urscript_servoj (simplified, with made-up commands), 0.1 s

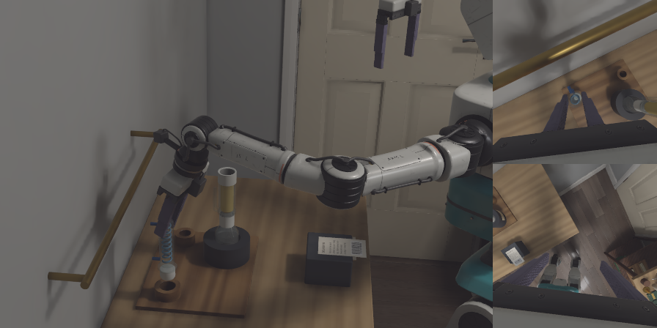R joints 141 15 -112 74 -42 99 -127, 435 -74 424, 0 0 -100, 0 -100 0, 128. L joints 95 80 -87 63 86 -78 3, 486 679 198, 32 12 -94, 34 -94 0, 33. Torso joints 367. Camera -648 1602 1100, 62 -64 -46, -71 -70 2
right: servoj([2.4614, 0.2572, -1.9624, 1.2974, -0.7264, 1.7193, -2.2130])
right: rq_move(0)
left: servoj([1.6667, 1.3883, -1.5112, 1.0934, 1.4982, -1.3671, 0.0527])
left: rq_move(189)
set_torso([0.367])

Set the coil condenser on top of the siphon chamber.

right: servoj([2.4615, 0.2580, -1.9624, 1.2982, -0.7265, 1.7189, -2.2129])
left: servoj([1.7681, 1.3663, -1.4827, 1.1197, 1.4503, -1.4934, 0.0911])
left: rq_move(201)
